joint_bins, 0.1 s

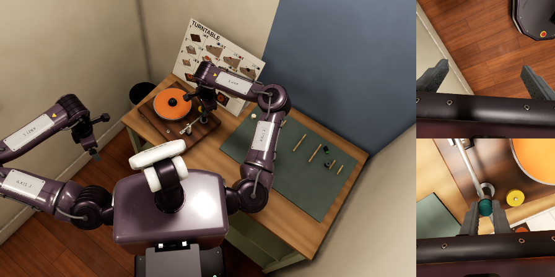R joints 110 25 -121 83 -70 21 35, 554 -152 134, -1 0 -100, 93 38 -1, 19. L joints 134 68 -129 125 -84 14 72, 385 302 187, 0 0 -100, -94 -34 0, 110. Torso joints 755. Base. Camera -188 -26 1293, 46 -10 -88, -9 -99 6

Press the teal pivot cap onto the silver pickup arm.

128 128 128 128 128 128 128 78 128 128 128 128 128 128 128 255 128 128 128 128
